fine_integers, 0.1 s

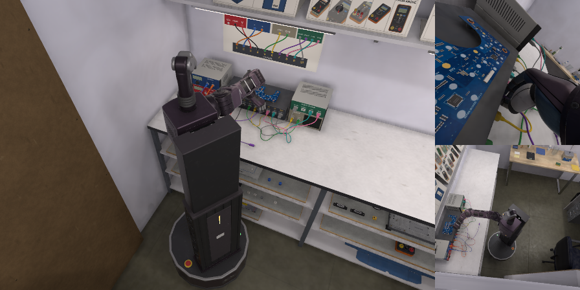R 311 -569 854, -3 -8 -100, -84 -53 7, 7, tips 14 32 103, 17 52 105, 3 51 105, -10 46 102, -23 47 92. Base. Camera -767 311 2125, 58 -31 -76, -50 -87 -3
31100,-56904,85372,26776,-14749,184,726,1405,3157,10325,1698,5234,10506,308,5052,10497,-1002,4561,10172,-2302,4701,9198,0,0,0

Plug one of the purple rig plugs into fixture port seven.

31093,-57042,85137,26779,-14727,224,0,1570,5206,9371,1683,3915,10009,360,4342,10214,-1003,4574,10180,-2306,4695,9199,-8,6,2
